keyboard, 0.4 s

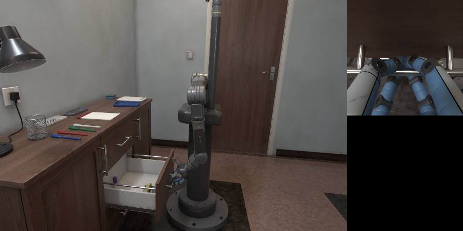R 7 748 1198, -64 76 9, 65 47 60, 0, tips 0 -10 148, 6 -2 146, 1 5 146, -6 -2 146. Camera 1164, 0 26 97, 100 -2 0

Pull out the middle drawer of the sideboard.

> d1 thumb 0 -20 16 index 25 0 23 middle 0 26 23 ring -25 0 23
